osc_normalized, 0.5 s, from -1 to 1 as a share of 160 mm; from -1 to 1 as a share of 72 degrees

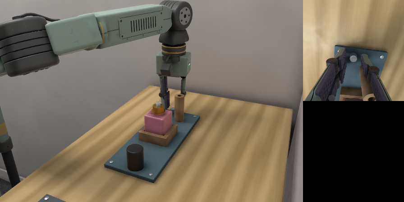R 631 431 39, 0 0 -100, 93 36 0, 30. Camera 1062 -166 388, -59 69 -42, 76 65 -2

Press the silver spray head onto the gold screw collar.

[0.000, -0.002, -0.040, 0.000, 0.000, 0.000, 0.88]
